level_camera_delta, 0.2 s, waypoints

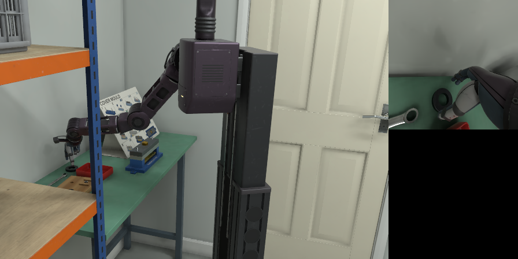R -516 620 1490, 0 100 0, -48 0 88, 68, tips 12 0 105, 20 80 105, 6 80 105, -8 34 55, -18 33 50. Base. Camera 663, 1 30 96, 100 -4 0

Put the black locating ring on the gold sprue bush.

R502500501500500500501t500500500m500501499r500500499l500500500
